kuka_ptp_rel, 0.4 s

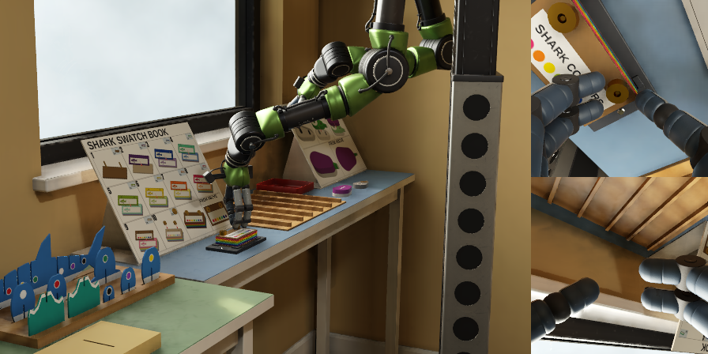R joints -37 -28 122 -51 -79 -62, 382 -132 1002, 50 15 -85, -39 92 -7, 27, tips 0 -22 129, 12 21 130, -12 22 130. L joints 16 -3 75 42 -64 94, 439 255 811, -1 0 -100, 59 -80 -1, 23, tips 0 21 145, 12 -19 147, -12 -19 146. Torso joints 811. Base. Camera -15 2164 1270, 19 -97 -18, -98 -20 0

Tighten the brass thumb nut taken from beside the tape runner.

R: GRIP(27.3)
L: PTP_REL {A1 -4.85, A2 -3.65, A3 3.23, A4 -15.00, A5 19.95, A6 37.89}
L: GRIP(23.5)
